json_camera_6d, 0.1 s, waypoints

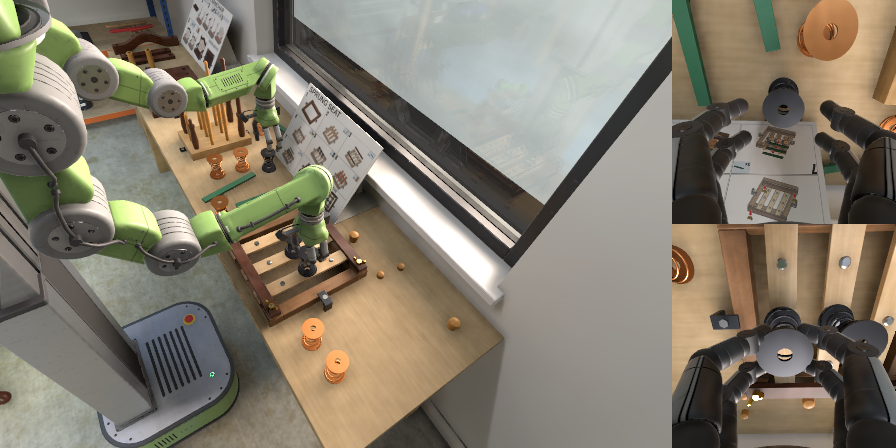R -74 81 972, -10 66 75, -55 -66 51, 23, tips 19 -19 146, 18 20 145, -18 20 145, -18 -18 145. L -242 -286 1281, -10 66 75, -55 -66 51, 69, tips 18 42 147, 18 -42 147, -18 -42 146, -18 42 146. Base. Camera 911, 9 -66 -75
{"right": {"position": [-0.074, 0.081, 0.972], "rotation": [-0.827, 0.364, -0.428, -0.554, -0.658, 0.510], "gripper": 0.023, "thumb": [0.019, -0.019, 0.146], "index": [0.018, 0.020, 0.145], "middle": [-0.018, 0.020, 0.145], "ring": [-0.018, -0.018, 0.145]}, "left": {"position": [-0.242, -0.286, 1.281], "rotation": [-0.832, 0.359, -0.423, -0.547, -0.664, 0.510], "gripper": 0.069, "thumb": [0.018, 0.042, 0.147], "index": [0.018, -0.042, 0.147], "middle": [-0.018, -0.042, 0.146], "ring": [-0.018, 0.042, 0.146]}, "base": [0.000, 0.000, 0.000]}

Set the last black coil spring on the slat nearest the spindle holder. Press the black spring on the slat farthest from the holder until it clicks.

{"right": {"position": [-0.073, 0.081, 0.972], "rotation": [-0.832, 0.363, -0.419, -0.546, -0.665, 0.510], "gripper": 0.008, "thumb": [0.017, 0.003, 0.136], "index": [0.021, -0.018, 0.124], "middle": [-0.015, -0.016, 0.124], "ring": [-0.016, 0.018, 0.125]}, "left": {"position": [-0.242, -0.286, 1.281], "rotation": [-0.832, 0.359, -0.423, -0.546, -0.664, 0.510], "gripper": 0.069, "thumb": [0.019, 0.042, 0.146], "index": [0.018, -0.043, 0.147], "middle": [-0.018, -0.042, 0.146], "ring": [-0.018, 0.041, 0.146]}, "base": [0.000, 0.000, 0.000]}
